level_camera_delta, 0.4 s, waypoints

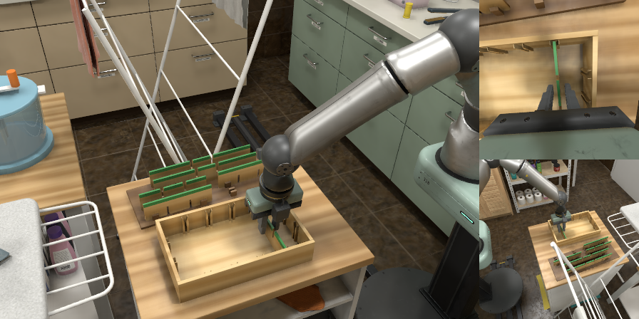R 68 743 716, -6 99 14, 93 0 37, 22. Camera 787, 0 61 79, 100 0 0

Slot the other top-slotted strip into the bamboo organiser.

R486454508501489502500
